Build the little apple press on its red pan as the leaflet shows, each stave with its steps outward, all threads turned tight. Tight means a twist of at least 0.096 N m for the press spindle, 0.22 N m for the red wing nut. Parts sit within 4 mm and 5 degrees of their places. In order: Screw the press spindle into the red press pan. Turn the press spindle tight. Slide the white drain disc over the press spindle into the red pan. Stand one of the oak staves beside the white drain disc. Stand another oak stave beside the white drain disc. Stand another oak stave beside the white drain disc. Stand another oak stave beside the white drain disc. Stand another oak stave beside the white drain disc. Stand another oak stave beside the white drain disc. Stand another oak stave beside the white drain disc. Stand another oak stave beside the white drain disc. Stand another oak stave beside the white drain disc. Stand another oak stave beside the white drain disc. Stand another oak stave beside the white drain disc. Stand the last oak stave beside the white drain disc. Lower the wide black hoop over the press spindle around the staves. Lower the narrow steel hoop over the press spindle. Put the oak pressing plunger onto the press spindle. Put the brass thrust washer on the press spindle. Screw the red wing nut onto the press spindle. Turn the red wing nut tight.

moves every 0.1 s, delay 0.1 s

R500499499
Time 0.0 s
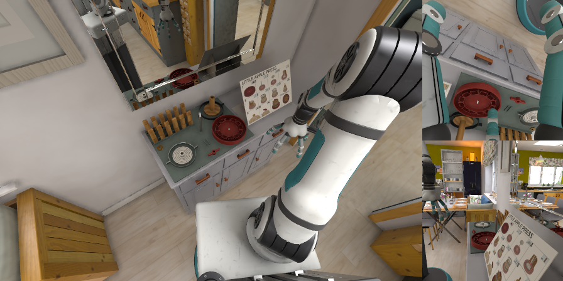C556 R583675370500600500400500491158t500410647i585472647m553573647r447573647l415472647e555537307

R500496499
R500490499e500491500
R500482499e500482500
R500476499e500478499
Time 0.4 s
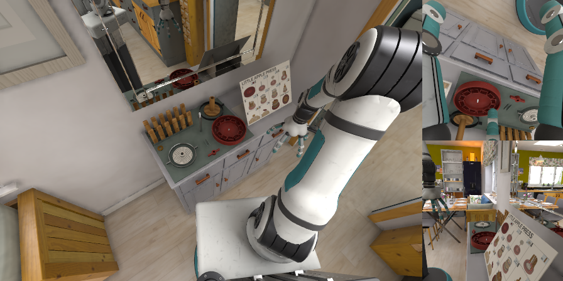C556 R583674370500600500400500491158t500410647i585472647m553573647r447573647l415472647e554537307

R500475498e499478498
R500477498e500479499
R501479499e500480500
R501482499e501481502
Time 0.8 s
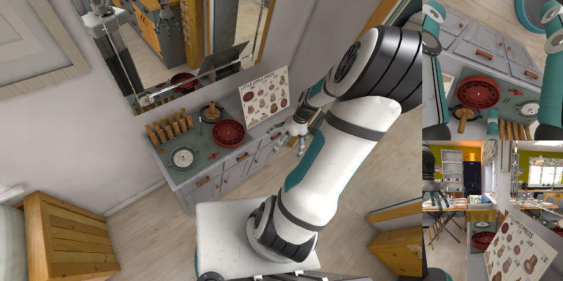C556 R583673370500600500400500491158t500410647i585472647m553573647r447573647l415472647e554537306

R500489499e502486504
R500497499
hold
hold
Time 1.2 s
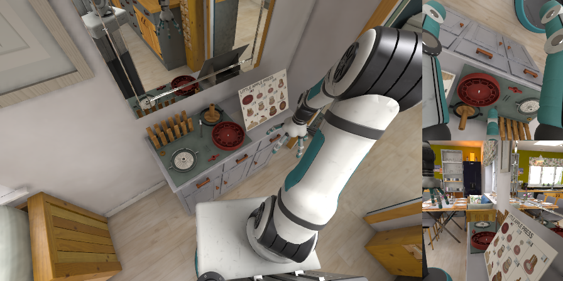C556 R583675370500600500400500491158t500410647i585472647m553573647r447573647l415472647e555537307

hold
hold
B502497504
B509491515
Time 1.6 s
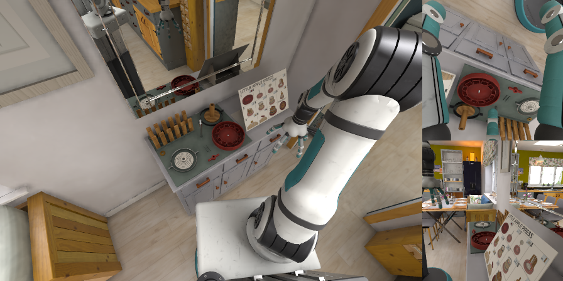C556 R583675370500600500400500491158t500410647i585472647m553573647r447573647l415472647e555537308

B518482529
B526473541
B533465552
B538460562
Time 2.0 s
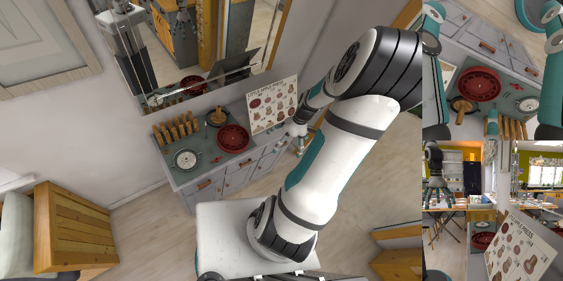C556 R584675371500600500400500491158t500410647i585472647m553573647r447573647l415472647e556537308

B542458568
B545457571
B545457571
B542459567
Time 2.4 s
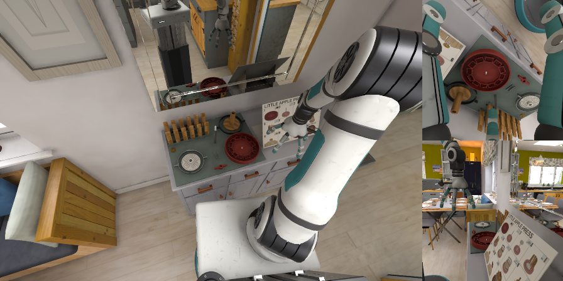C556 R583675370500600500400500491158t500410647i585472647m553573647r447573647l415472647e554537307

B537463560
B531468551
B524475540
B516483527
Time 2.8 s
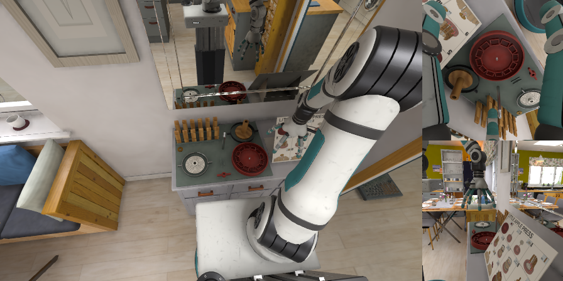C556 R583675370500600500400500491158t500410647i585472647m553573647r447573647l415472647e554537306

B507492512
hold
hold
hold
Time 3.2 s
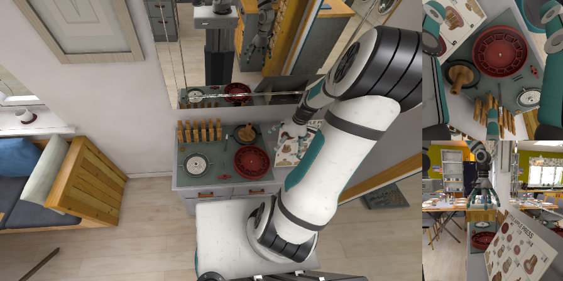C556 R583675370500600500400500491158t500410647i585472647m553573647r447573647l415472647e555537307

hold
hold
Ri503499499l497499499
Ri512496494l488496494
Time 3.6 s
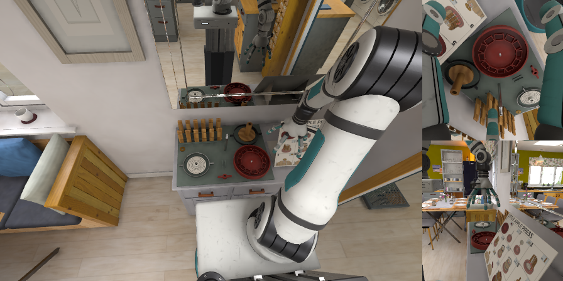C556 R583675370500600500400500491158t500410647i586472647m553573647r447573647l414472647e555537307

Ri519494489l481494489
Ri516495490l484495490
Ri513496491l487496491
Ri510497492l490497492
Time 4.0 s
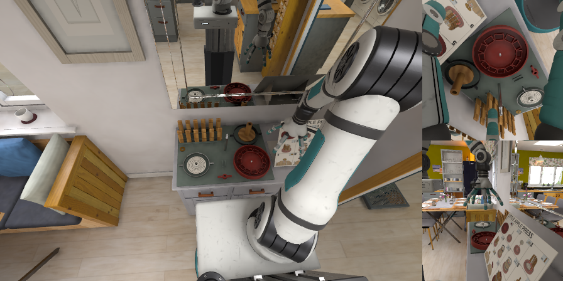C556 R583675370500600500400500491158t500410647i605466636m553573647r447573647l395466636e555537307

Ri508497493l492497493
hold
Rt500501500m499499500r501499500
R491503503500499500500t500504500i501500499m497496500r503496500l499500499
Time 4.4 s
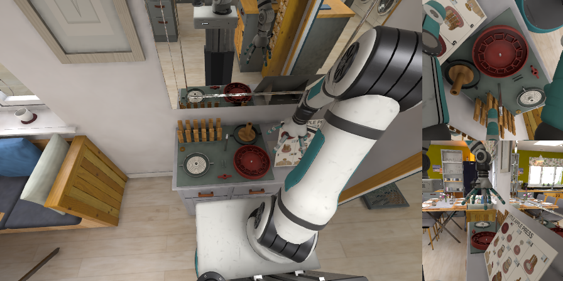C556 R583675370500600500400500491158t500410647i612463629m553572647r447572647l388463629e555537307

R478508508500498500500t500508500m496494500r504494500
R465513515500492500500t500510500m495493500r505493500
R456516520500485500500t500510500m494492500r506492500
R451518522500479500500t500508500m494492500r506492500
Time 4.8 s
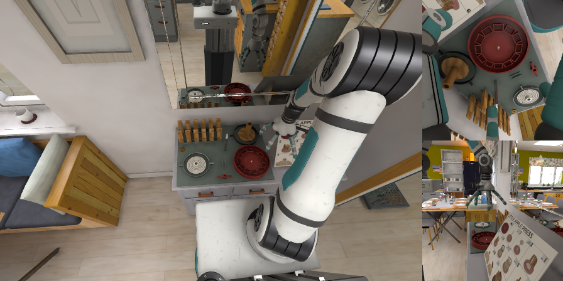C556 R569680377500600499402500479141t500422647i613463629m546564647r454564647l387463629e550540314

R449519522501475501500t500506500m494491500r506491500
R449519523501473501500t500505500m494491500r506491500
R450519522500472501500t500506500m494491500r506491500
R450519523501472501500t500507500m493491500r506491500
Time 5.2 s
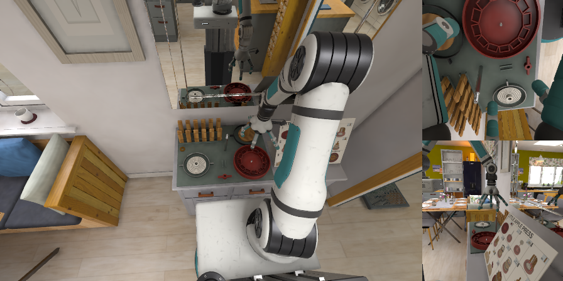C556 R547689387500600499419500442118t500430647i613463629m539553647r461553647l387463629e542547325

R450520523501473501500t500507500m493491500r507491500
R451519522501477501500t500508500m493491500r507491500
R453518521501481501500t500508500m493491500r507491500
R461514517501488501500t500508500m493491500r507491500
